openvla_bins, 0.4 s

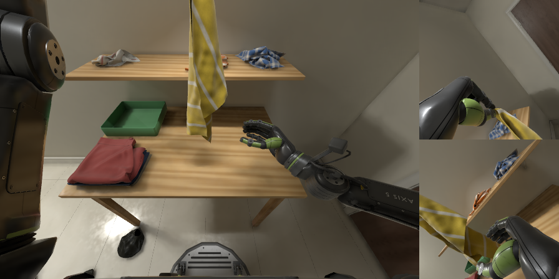R 111 -22 422, -96 -20 20, 29 -69 66, 52, tips 15 14 125, 21 80 125, 4 81 125, -12 81 122, -27 83 109. L -35 -393 214, 58 33 74, -69 69 23, 0, tips 13 -40 125, 17 -51 126, 6 -45 63, -10 -43 56, -22 -42 51. Base. Head 0 46. Camera 603, 0 -70 -72

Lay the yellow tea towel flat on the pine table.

89 134 145 128 150 152 139 128 128 128 128 128 128 128 128 128 128 128 128 128 128 128 128 128 128 128 128 128 0 128 128 128 128 128 128 128 128 128 128 128 128 128 128 128 128 128 128 128 128
